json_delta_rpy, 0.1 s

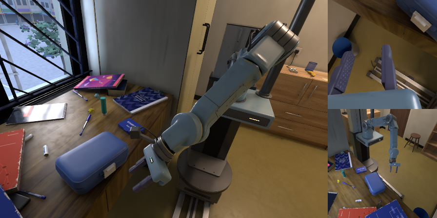R 734 -234 120, 48 -57 -66, -77 -64 0, 45. Base. Camera 1010 -90 527, -81 -24 -54, -35 93 11

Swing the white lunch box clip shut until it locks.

{"done": true}
